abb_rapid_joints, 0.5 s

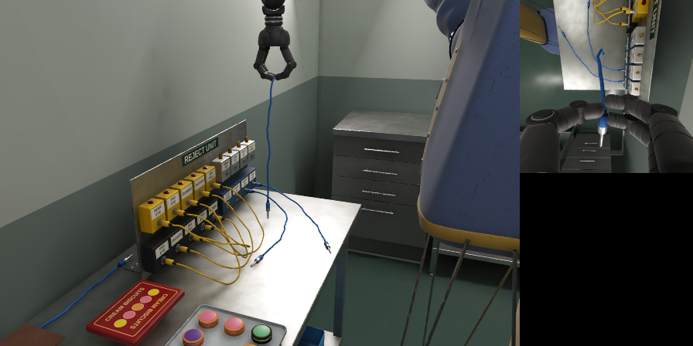R joints 141 54 -137 105 -82 25 134, 702 -487 472, -1 -1 -100, 100 -6 0, 2, tips 0 -15 159, 15 6 160, -15 12 160. Torso joints 859. Base. Camera 150 938 689, 37 -86 -35, -92 -39 -2
MoveAbsJ [140.7,53.8,-136.5,104.6,-81.7,25.1,134.4], vmax, fine, tool0;
g_MoveTo 1.6;
Set_thumb [0.0,-15.3,158.6];
Set_index [15.2,6.0,160.4];
Set_middle [-15.2,11.6,160.3];
Set_torso [859.5];
Set_base [0.0,0.0,0.0];

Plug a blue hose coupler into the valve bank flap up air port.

MoveAbsJ [144.6,50.7,-136.0,103.7,-83.9,30.4,133.0], vmax, fine, tool0;
g_MoveTo 0.0;
Set_thumb [0.0,-7.9,154.7];
Set_index [15.2,-0.8,156.4];
Set_middle [-15.2,5.0,157.2];
Set_torso [858.4];
Set_base [0.0,-0.1,0.0];
